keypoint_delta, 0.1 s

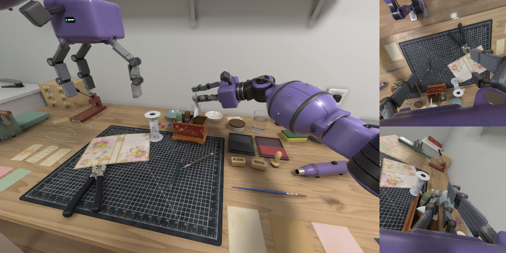R 33 224 622, -84 27 47, 38 -33 87, 13. L -180 118 339, 0 100 0, -98 0 21, 128. Camera 435, 0 51 86, 100 0 0

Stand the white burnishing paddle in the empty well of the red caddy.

R498509502502486514492489491 L500500500
